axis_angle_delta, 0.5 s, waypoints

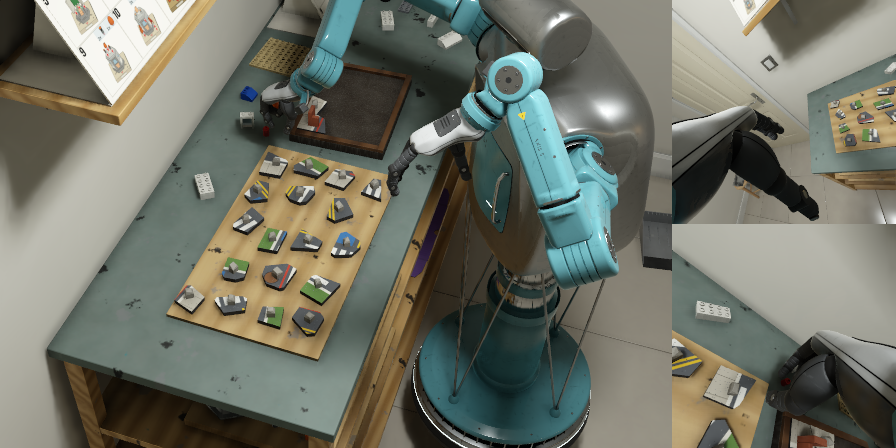R 533 -298 102, -1 -1 -100, 74 -68 0, 14, tips 15 27 124, 15 66 125, 6 44 74. L 388 311 475, 0 0 -100, -100 0 0, 96, tips 15 12 123, 21 -106 124, 4 -106 125. Base. Camera 781 1353 1509, -16 -68 -72, -98 21 2

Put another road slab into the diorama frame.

right position: 1.3 3.4 -2.9; rotation: 0.01 -0.01 1.00 24.3; gripper: 1.4; thumb: 0.0 0.0 0.0; index: 0.0 0.0 0.0; middle: 0.0 0.0 0.0
left position: 0.0 0.0 0.0
base: 0.0 0.0 0.0
